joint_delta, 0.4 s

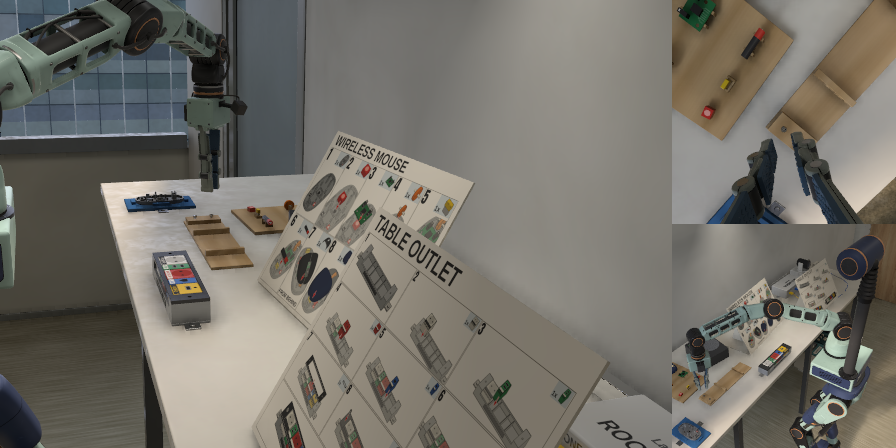R joints -36 67 32 45 -31 74 -85, 489 502 97, 0 -1 -100, -58 -81 0, 21. Torso joints 375. Base. Camera 142 -1212 502, 34 90 -27, 94 -34 3

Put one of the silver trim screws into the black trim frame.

R502527491516494455505500 B500500500
